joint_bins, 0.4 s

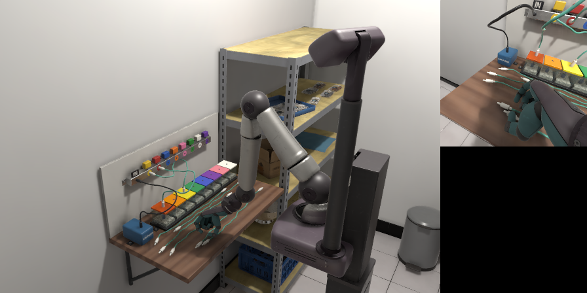R joints 1 45 4 132 -31 -42 38, 436 131 898, -1 45 -89, 100 7 2, 11, tips 17 28 106, 18 66 108, 6 43 74, -10 40 66, -22 39 59. Torso joints 760. Base. Camera -328 1153 1854, 51 -76 -41, -83 -56 0

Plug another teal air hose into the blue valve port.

127 129 128 128 130 128 128 30 128 128 128 128 128 128 128 128 128 128 128 128 128 128 128 128 128 128 128
